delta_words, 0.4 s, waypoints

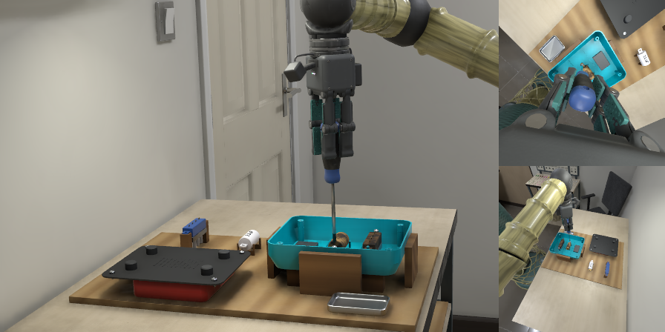R 125 241 1301, 1 100 0, -30 1 95, 31. Base. Camera 1339, -1 20 98, 100 4 0

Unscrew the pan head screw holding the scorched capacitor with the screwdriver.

R right 1 up 4 near 1 cw 49 close 31 B500500500
